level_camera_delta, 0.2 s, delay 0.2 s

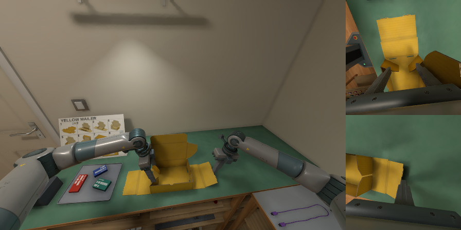R 252 647 423, -23 97 -1, 97 23 10, 0. L -110 606 390, 18 98 3, -11 -1 99, 88. Base. Camera 685, 0 52 86, 100 0 0

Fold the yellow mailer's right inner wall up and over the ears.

R480507497509498528500 L500514496499501500501 B500500500
